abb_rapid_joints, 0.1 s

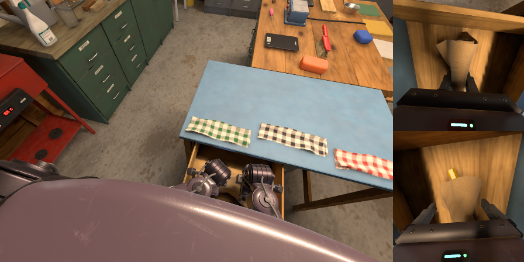R joints -22 13 -27 116 19 -87 -79, 318 -130 816, 8 0 -100, -100 0 -8, 110. L joints -2 15 -60 108 29 -91 -58, 296 -5 826, 11 0 -99, 99 -1 11, 28. Torso joints 821. Base. Camera 119 18 1517, 50 14 -86, 27 -96 0
T_ROB_R: MoveAbsJ [-21.6,13.0,-27.0,115.6,19.4,-86.6,-79.4], vmax, fine, tool0;
T_ROB_R: g_MoveTo 109.9;
T_ROB_L: MoveAbsJ [-1.7,15.0,-60.3,107.6,29.1,-90.6,-58.2], vmax, fine, tool0;
T_ROB_L: g_MoveTo 28.4;
Set_torso [821.1];
Set_base [0.0,0.0,0.0];

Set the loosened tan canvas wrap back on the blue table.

T_ROB_R: MoveAbsJ [-21.7,10.6,-25.3,112.3,18.3,-84.5,-80.8], vmax, fine, tool0;
T_ROB_L: MoveAbsJ [-1.8,15.0,-60.3,107.8,29.1,-90.7,-58.3], vmax, fine, tool0;
T_ROB_L: g_MoveTo 21.6;
Set_base [-0.1,0.1,0.0];
